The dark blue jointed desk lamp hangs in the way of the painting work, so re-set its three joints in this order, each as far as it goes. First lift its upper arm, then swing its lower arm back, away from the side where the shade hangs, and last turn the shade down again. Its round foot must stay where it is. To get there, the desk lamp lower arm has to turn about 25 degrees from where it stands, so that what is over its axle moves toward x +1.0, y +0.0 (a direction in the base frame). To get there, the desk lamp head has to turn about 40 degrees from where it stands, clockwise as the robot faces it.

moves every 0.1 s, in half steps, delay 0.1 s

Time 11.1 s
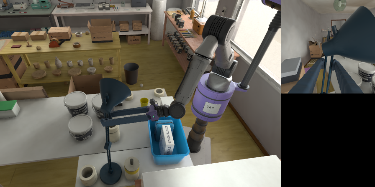C542 R452703417406532509515519597033e596584457

R493500486508500499500
R491500474513500498500
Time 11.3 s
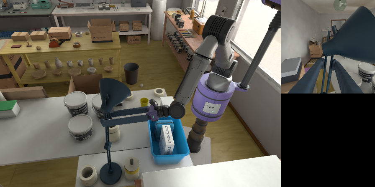C542 R452703416406532509515518597033e596585457

R487500460515500497500
R482502445517500496500
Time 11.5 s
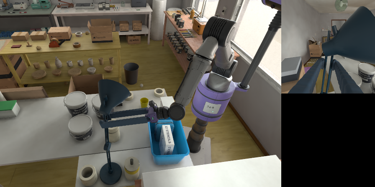C542 R451703413406532510516515598033e596586455

R478504436520500496500
R476506432518498497500
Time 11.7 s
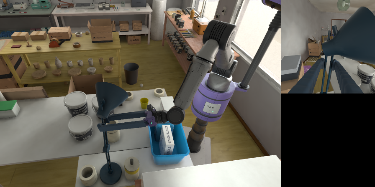C542 R449702406407534513517509598034e596589452

R476508432517496499500
R476510432517496499500
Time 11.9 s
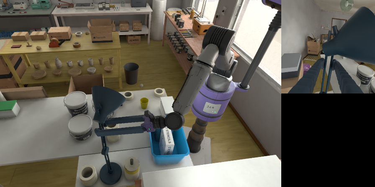C542 R447702399408535515517503598034e595593447

R476512432518496497500
R476516432517496499500
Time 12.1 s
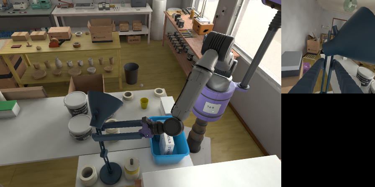C542 R445702391408536518518497598034e594599443

R476516432515496497500
R477518435515496497500
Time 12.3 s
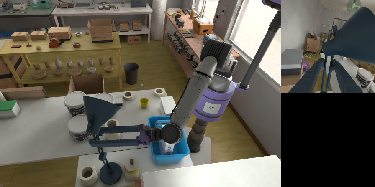C542 R443703384409536519517491598034e593605438

R477518435515496497500
R478518439514494499500
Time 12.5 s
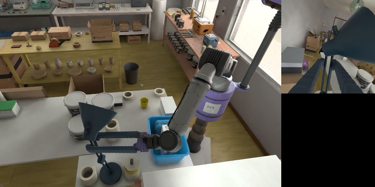C542 R440704376410537522518486597033e591613433

R480518446514494499500
R482516453513494500500
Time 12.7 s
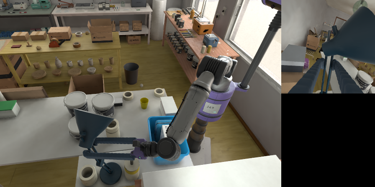C542 R438706370410537523517481597033e590622428

R483516459511496499500
R486512470508496499500
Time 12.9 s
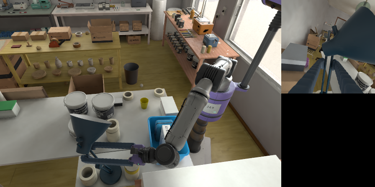C542 R437707364411538524516477596033e589630424

R490510481506496502500
R492506493503496503500
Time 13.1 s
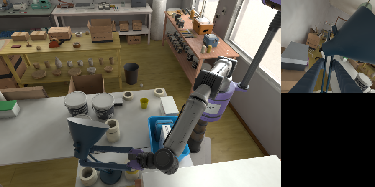C542 R436708361411537525516474595033e588638421

hold
hold
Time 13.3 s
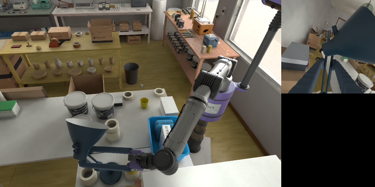C542 R435708361410537524515474595033e588639421

hold
R500502506502500501540
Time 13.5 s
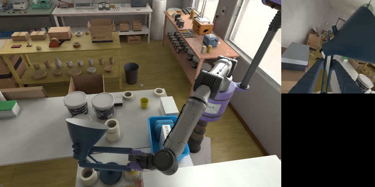C542 R435708360410537524515474595033e588639421

R502498510502500501540
R505496507503498500539
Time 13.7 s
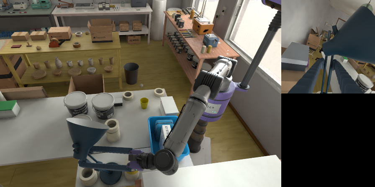C542 R435709361410536524515474595045e588639421

R510492503
R520488499
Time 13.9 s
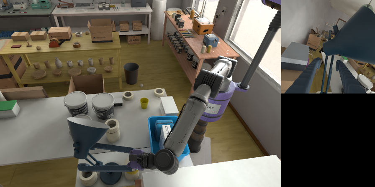C542 R436708361410536524514473595073e588638421

R532484493
R550478488500498500500
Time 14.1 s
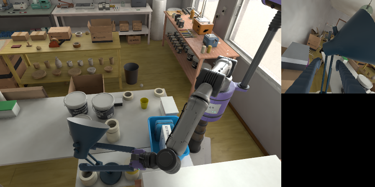C542 R438707361410536524514473595074e589636421

R567470481501494498500
R565470477505486497500
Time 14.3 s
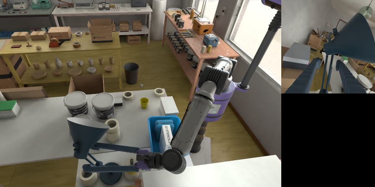C542 R444705358409536522513473595075e593632421

R553476475507478495500
R546476474505472497500
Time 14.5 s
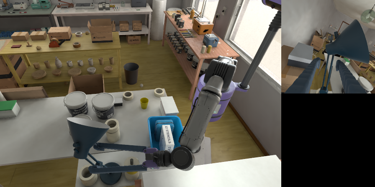C542 R451702355408536517506470595075e597624422

R546468474504468495500
R545462475499466492500
